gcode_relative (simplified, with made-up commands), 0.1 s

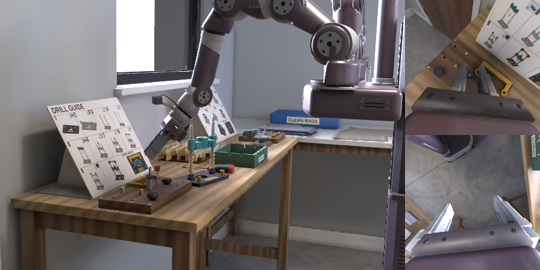R 51 -462 306, 0 0 -100, 96 -27 0, 94. L 565 208 134, 56 32 -77, 50 -87 0, 28. Base. Camera -70 1526 407, 33 -93 -15, -94 -34 2

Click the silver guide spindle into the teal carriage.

T2 G91 G1 X0.3 Y1.1 Z-3.7
